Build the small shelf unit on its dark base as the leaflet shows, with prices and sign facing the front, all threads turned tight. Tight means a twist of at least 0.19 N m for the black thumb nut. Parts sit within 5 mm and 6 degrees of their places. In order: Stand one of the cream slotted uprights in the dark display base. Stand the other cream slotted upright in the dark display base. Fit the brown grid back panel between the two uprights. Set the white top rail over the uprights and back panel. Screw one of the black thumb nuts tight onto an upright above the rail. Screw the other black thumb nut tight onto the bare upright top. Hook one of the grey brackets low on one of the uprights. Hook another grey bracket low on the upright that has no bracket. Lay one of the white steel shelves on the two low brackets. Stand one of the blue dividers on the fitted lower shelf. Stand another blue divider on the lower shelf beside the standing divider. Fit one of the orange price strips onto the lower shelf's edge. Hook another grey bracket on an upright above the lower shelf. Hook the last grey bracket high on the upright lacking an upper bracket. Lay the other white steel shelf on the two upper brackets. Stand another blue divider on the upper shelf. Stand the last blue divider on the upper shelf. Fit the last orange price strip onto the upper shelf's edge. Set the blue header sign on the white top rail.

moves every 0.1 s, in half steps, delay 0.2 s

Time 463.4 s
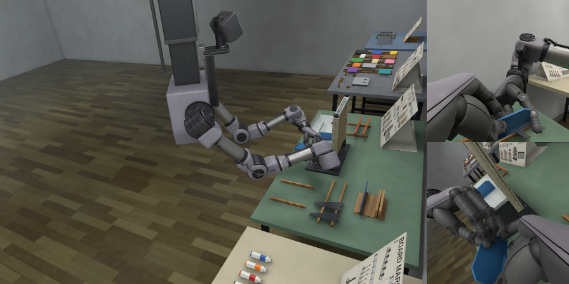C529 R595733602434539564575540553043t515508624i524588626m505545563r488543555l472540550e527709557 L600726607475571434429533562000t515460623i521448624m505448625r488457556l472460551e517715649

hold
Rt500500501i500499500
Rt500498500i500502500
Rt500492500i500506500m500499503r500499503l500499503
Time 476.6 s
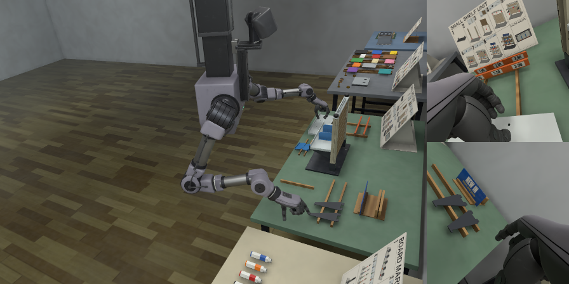C529 R566752521522596482596475487063t515493624i525600626m505543574r489540566l473537559e457719559 L662750744502600490400503509026t515474624i522433625m505433626r489460566l473462560e560692730

B551523448
B543520456
B534517464
B525512473
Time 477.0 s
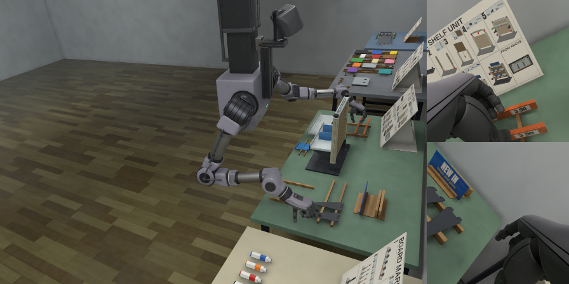C529 R577752515519596478592475471063t515493624i525600626m505543574r489540566l473537559e474720570 L709749719501600490403503525026t515474624i522433625m505433626r489460566l473462560e605692722

B514507485
hold
hold
hold
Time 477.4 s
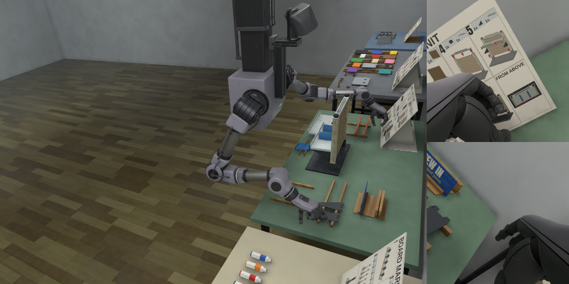C529 R580752511518596477589475463063t515493624i525600626m505543574r489540566l473537559e483720575 L729749703500600490406503533026t515474624i522433625m505433626r489460566l473462560e626692715

hold
hold
hold
hold
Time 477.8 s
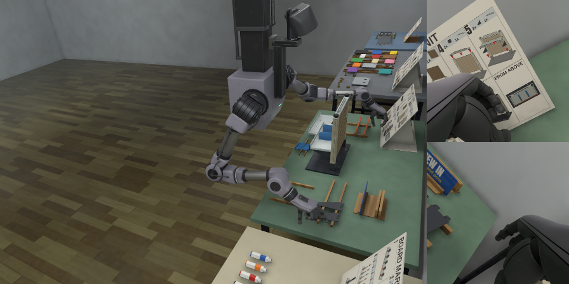C529 R579752512517596477590475463063t515493624i525600626m505543574r489540566l473537559e483720575 L728749704500600490406503533026t515474624i522433625m505433626r489460566l473462560e625692716

L497504516502504500500
L492508534504508500500
L486512555506510500500
L481518569508514501500
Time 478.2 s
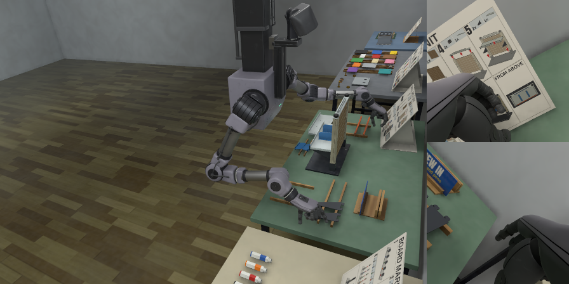C529 R580752511517596477589475463063t515493624i525600626m505543574r489540566l473537559e483720575 L728750705500600491406503534026t515474624i522433625m505433626r489460566l473462560e626692716

L479520575510516501500
L479520571508514499500
L482516557506512498500
L485514543506508498500
